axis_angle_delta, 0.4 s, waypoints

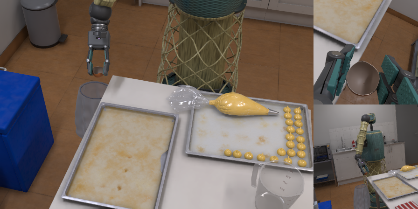R 701 -321 953, 75 16 -64, 22 -98 1, 45. Camera 1821 151 1975, -69 -15 -71, -23 97 2

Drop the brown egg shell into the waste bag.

position: -7.5 -4.7 -3.9; rotation: 0.01 0.29 0.96 1.6; gripper: 4.1
